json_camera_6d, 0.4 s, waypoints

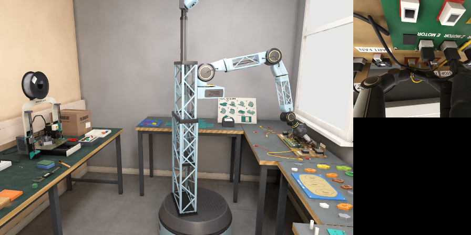R 1027 189 1870, 69 70 18, 5 -30 95, 6, tips 0 -16 159, 30 95 176, 0 13 161, -30 95 176. Base. Camera 635, 0 -98 -21
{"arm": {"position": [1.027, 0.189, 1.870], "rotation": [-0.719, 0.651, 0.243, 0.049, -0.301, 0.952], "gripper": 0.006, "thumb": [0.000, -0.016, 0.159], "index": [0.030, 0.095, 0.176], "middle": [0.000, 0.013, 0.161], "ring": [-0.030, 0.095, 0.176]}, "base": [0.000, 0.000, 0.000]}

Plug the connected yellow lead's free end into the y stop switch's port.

{"arm": {"position": [1.028, 0.188, 1.870], "rotation": [-0.721, 0.649, 0.242, 0.050, -0.300, 0.953], "gripper": 0.000, "thumb": [0.000, -0.012, 0.155], "index": [0.030, 0.114, 0.165], "middle": [0.000, 0.005, 0.156], "ring": [-0.030, 0.115, 0.165]}, "base": [0.000, 0.000, 0.000]}
